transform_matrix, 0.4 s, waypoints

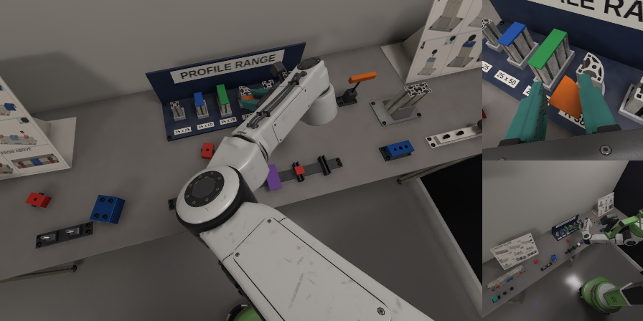R 905 147 111, 53 62 -57, 76 -65 0, 36. Base. Camera 498 193 653, 36 -1 -93, -4 -100 0
matrix: 0.372 0.759 0.535 0.905 0.434 -0.651 0.622 0.147 0.820 0.001 -0.572 0.111; gripper: 0.036
base: 0.000 0.000 0.000

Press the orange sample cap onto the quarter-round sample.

matrix: 0.371 0.759 0.534 0.953 0.434 -0.651 0.623 0.158 0.821 0.001 -0.571 0.110; gripper: 0.025
